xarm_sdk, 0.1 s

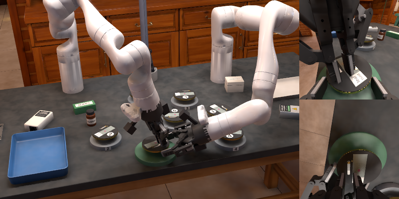R 607 3 74, -12 25 -96, -90 -43 0, 16. L 597 23 38, -13 -91 -40, -99 14 0, 81. Camera 1686 -90 793, -88 5 -47, 8 100 -4
right.set_servo_cartesian([607.4, 3.2, 73.8, -179.9, 16.1, -64.4])
right.set_gripper_position(155)
left.set_servo_cartesian([597.3, 22.7, 38.0, 179.8, -66.6, -97.7])
left.set_gripper_position(802)

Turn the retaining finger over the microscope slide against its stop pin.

right.set_servo_cartesian([607.4, 3.3, 74.7, -179.9, 16.1, -64.4])
right.set_gripper_position(0)
left.set_servo_cartesian([597.1, 21.2, 37.9, 179.9, -66.5, -97.8])
left.set_gripper_position(759)
